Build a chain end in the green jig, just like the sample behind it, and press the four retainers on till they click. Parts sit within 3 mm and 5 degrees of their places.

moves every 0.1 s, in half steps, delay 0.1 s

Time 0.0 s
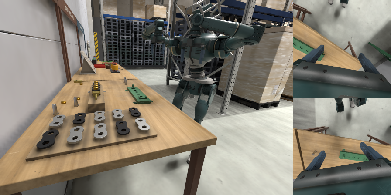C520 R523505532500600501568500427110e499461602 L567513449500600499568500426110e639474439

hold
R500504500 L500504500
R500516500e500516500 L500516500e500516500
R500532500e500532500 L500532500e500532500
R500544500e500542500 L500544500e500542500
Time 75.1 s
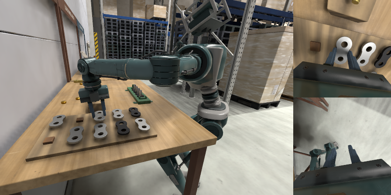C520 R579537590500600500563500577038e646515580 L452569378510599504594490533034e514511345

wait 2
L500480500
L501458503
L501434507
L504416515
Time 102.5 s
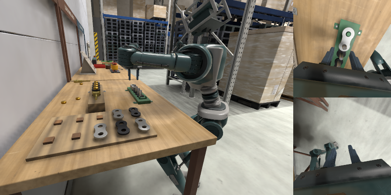C520 R579537590500600500563500577038e646515580 L478550483500600501591500541048e477506405

L495484396498472499500
L497484397498472499500
L497486397498472499500
L495484396498472499500
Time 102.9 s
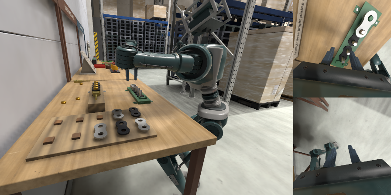C520 R579537590500600500563500577038e646515580 L477547463500600501582500557048e480506389

L495484396498472499500
L497484397498472499500
L497484397498472499500
L494484398498472499500
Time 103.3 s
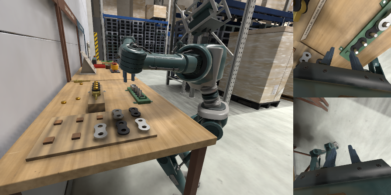C520 R579537590500600500563500577038e646515580 L476543440500600501567500574048e490507368

L495484396498472499500
L495484396500472500500
L497486397500474500500
L496484399498474499500
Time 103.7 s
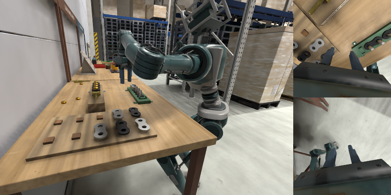C520 R579537590500600500563500577038e646515580 L475539414500600501548500588048e509509349

L496486408498472499500
L496490428498474499500
L496496447498482499500
L498504462500492500500
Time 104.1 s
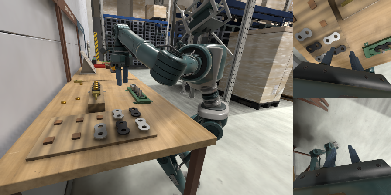C520 R579537590500600500563500577038e646515580 L474537397500600500531500595048e518510343

L498506475
L499502488
hold
hold
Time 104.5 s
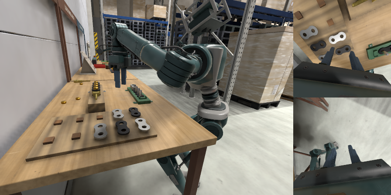C520 R579537590500600500563500577038e646515580 L474537391500600500528500596048e522510341

hold
B500499502
B500498506
B500496512
B500493519
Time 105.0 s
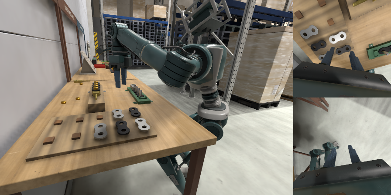C520 R578537590500600500562500578038e644515582 L475537390500600500527500596048e524510340

B500491526
B500489532
B500487538
B501485544
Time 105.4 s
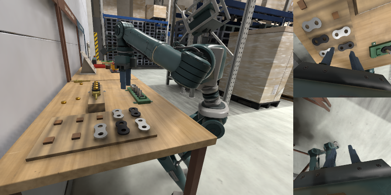C520 R568537592500600500555500583038e634515590 L483537384500600500518500598048e538510338

B501483549
B501482554
B500480559
B501478564
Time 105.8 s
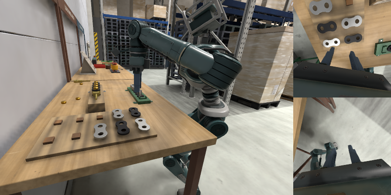C520 R553537594500600500544500590038e620515600 L496537376500600500505500600048e554510338

B501477568
B501476571
B501474574
B502473577
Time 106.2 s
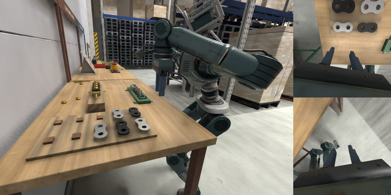C520 R526537591500600500521500598038e586515614 L522537366500600500481500598048e591510344

L499500502 B502473580
B502473582
B502472583
B502471583
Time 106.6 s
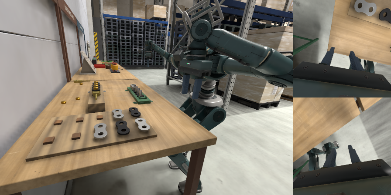C520 R502537583500600500500500600038e560515618 L547537363500600500461500592048e616510354

B502471583
B502472583
B502473582
B501473580
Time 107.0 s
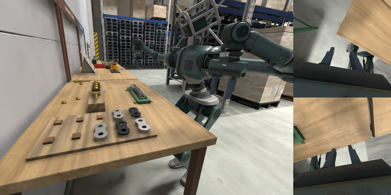C520 R474537566500600500471500596038e516515615 L580537367500600500436500577048e651510382

B501473579
B501474577
B502475574
B502476570
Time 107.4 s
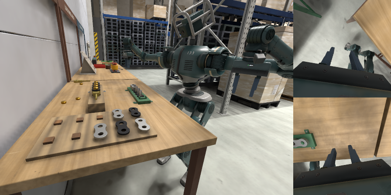C520 R458537548500600500452500588038e492515606 L603537376500600500421500562048e668510402

B501477566
B501479562
B501480557
B500482552
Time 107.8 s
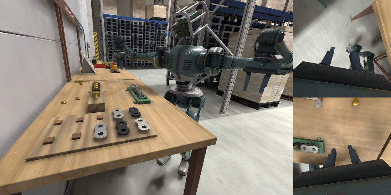C520 R444537525500600500433500574038e462515588 L625537391500600500409500542048e683510434

B500484547
B500486542
B501488536
B500490530
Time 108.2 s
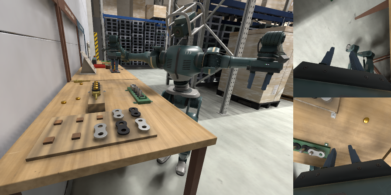C520 R439537510500600500423500564038e448515576 L637537403500600500404500529048e688510452

B500492523
B500494517
B500496510
B500499504
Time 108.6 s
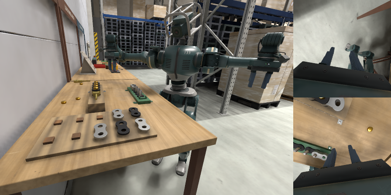C520 R437537503500600500419500559038e444515570 L641537408500600500403500523048e689510458

hold
hold
hold
hold
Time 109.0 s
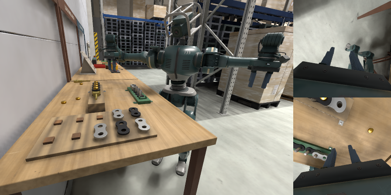C520 R437537502500600500419500559038e443515570 L642537409500600500403500522048e689510459

R482504509497504501518
R464510521497508503500
R444516531493510506500
R427518539490514507500e523518537
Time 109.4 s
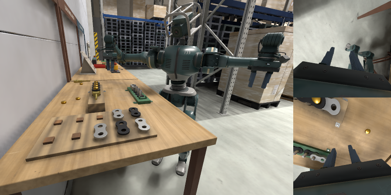C520 R432539505498600498421500562038e444517572 L642537409500600500403500522048e689510459

R417520545490516508500e525508540
R411522549490518511500e529498547
R408522550490518511500e526498539
R406522551490518511500
